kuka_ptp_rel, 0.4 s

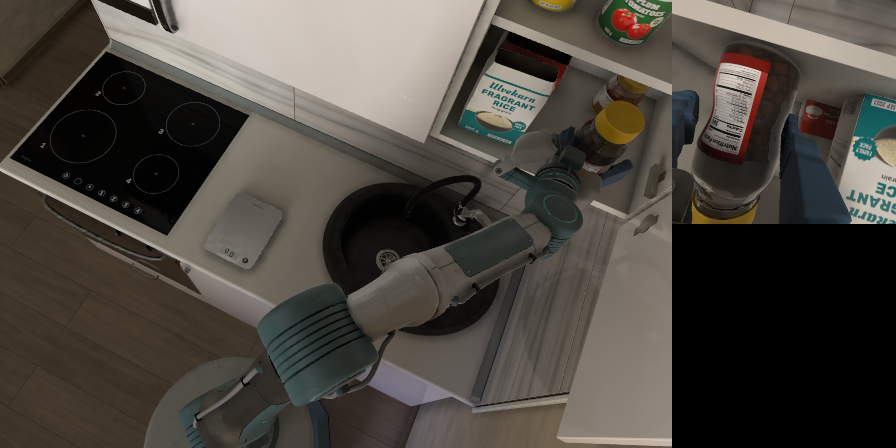R joints 35 19 88 82 29 -91, 709 -331 722, 94 -8 -32, 8 100 0, 90. Torso joints 444. Camera 84 -126 1414, 38 12 -92, 43 -90 6

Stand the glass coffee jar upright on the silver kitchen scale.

PTP_REL {A1 -0.05, A2 0.01, A3 0.11, A4 0.78, A5 -0.18, A6 -0.91}
GRIP(73.8)
